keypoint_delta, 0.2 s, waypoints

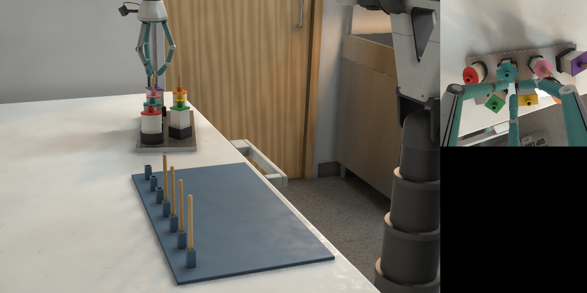R -191 367 1650, -2 100 2, 55 -1 84, 19, tips 0 -16 200, 14 8 200, -14 8 200. Base. Camera 1425, 0 34 94, 100 0 0

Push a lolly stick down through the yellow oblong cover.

R511499425499499495504499503t500500500i500500500m500501500 B500500500
